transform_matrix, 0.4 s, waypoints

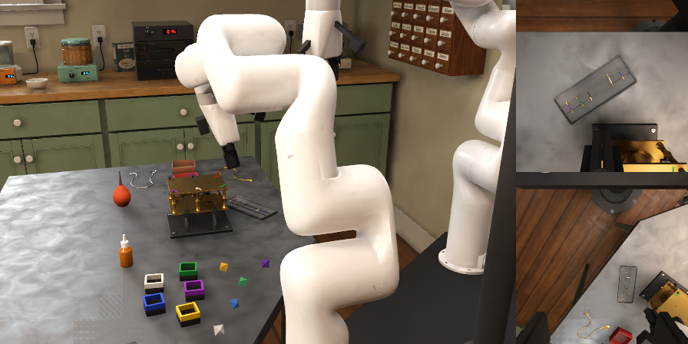R 372 -124 338, 0 0 -100, 0 100 0, 89. L 532 11 145, -14 -19 -97, -81 59 0, 1. Camera -314 905 561, 61 -71 -35, -76 -65 -1
right matrix: -1.000 0.000 0.000 0.372 0.000 1.000 0.001 -0.124 0.000 0.001 -1.000 0.338; gripper: 0.089
left matrix: -0.568 -0.811 -0.141 0.532 -0.788 0.585 -0.190 0.011 0.236 0.003 -0.972 0.145; gripper: 0.001

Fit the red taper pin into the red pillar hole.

right matrix: -1.000 0.000 0.000 0.372 0.000 1.000 0.000 -0.124 0.000 0.000 -1.000 0.338
left matrix: -0.561 -0.811 -0.166 0.536 -0.777 0.585 -0.233 0.017 0.286 -0.002 -0.958 0.132; gripper: 0.000
